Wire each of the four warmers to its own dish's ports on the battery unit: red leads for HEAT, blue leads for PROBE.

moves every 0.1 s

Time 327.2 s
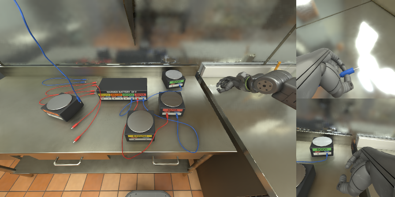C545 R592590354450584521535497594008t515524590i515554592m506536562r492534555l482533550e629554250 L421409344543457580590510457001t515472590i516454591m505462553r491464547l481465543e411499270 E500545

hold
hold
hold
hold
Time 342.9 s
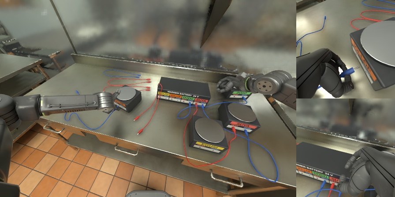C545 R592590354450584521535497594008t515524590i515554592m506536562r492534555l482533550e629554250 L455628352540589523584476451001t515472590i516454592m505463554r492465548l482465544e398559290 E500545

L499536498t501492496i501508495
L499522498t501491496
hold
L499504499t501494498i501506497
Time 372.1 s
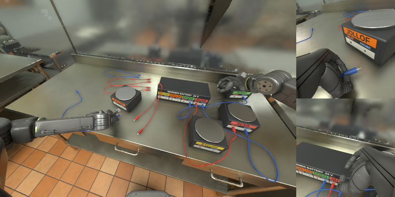C545 R592590354450584521535497594008t515524590i515554592m506536562r492534555l482533550e629554250 L455638344537589526565495424001t514472589i516453590m506463561r492466554l482467549e391572280 E500545

L500476499t500497500i500503500m500500497l500500498
Lm500500497r500500498
L500494499r500500498l500500498
Lt501496499i501504499m500500497r500500498l500500498
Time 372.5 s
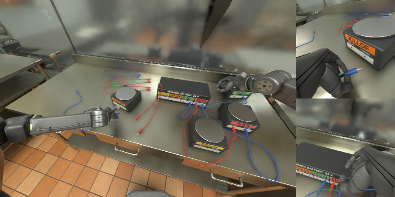C545 R592590354450584521535497594008t515524590i515554592m506536562r492534555l482533550e629554250 L455632344537589526565495424001t514472590i515453592m506463557r492466551l482467547e390569280 E500545

Li501504498r500500498
Lt501495498r500499498l500499499
L499500500500499500500m500499499l500499499
L498503503498493499500
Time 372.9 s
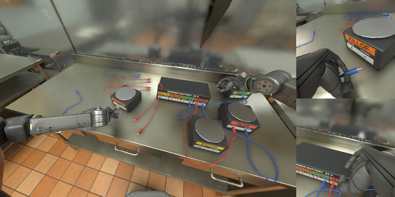C545 R592590354450584521535497594008t515524590i515554592m506536562r492534555l482533550e629554250 L455632344537589526565495425001t514472590i516453592m506463555r492465549l482466545e390569280 E500545

L498506508496486498500
L497509512495480498500e518505519
L497510514494478498500
L497509513494478499500i501505498
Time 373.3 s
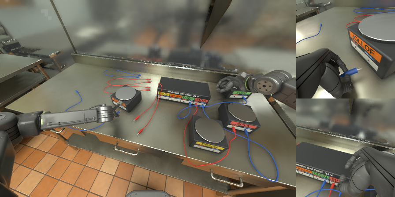C545 R592590354450584521535497594008t515524590i515554592m506536562r492534555l482533550e629554250 L454635348534590528579489440001t514472590i516453592m506462555r492465549l482466545e394571284 E500545

L497508511495481499500t501494498i501505497m500500499r499499499l500499499
L498505507497487499500t501495498
Lt501496498i500504498
hold
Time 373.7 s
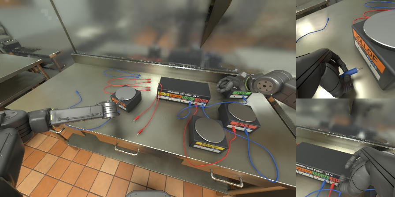C545 R592590354450584521535497594008t515524590i515554592m506536562r492534555l482533550e629554250 L453637350531591529587486452001t515472590i516453592m506462554r491464548l482465544e398572288 E500545

Lm500500501
hold
hold
L502499501500501500500e503496504
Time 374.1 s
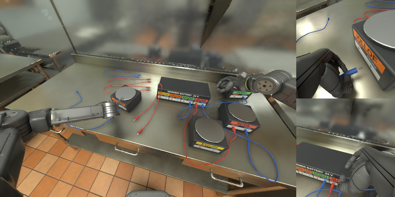C545 R592590354450584521535497594008t515524590i515554592m506536562r492534555l482533550e629554250 L453637350531591529587486452001t515472590i515453592m506463555r491464548l482465544e399573288 E500545

L504498503e506494507
L506498504500502500500e508493509
L506498505499502500500e507493508
L505498503e505494506
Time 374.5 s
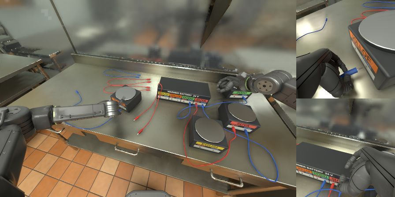C545 R592590354450584521535497594008t515524590i515554592m506536562r492534555l482533550e629554250 L455636352531591528586486451001t515472590i515453592m506462555r491464548l482465544e400571290 E500545

hold
hold
hold
hold
L500499500t500495498i501505497m500500499
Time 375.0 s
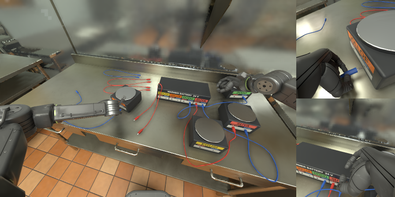C545 R592590354450584521535497594008t515524590i515554592m506536562r492534555l482533550e629554250 L456636352531591528586486450001t515472590i515453592m506462555r491464548l482465544e401570291 E500545

L501498501i501506497r500500499
L501498502t501494498m500500498l500500499
L502498502r500499499
L502499503
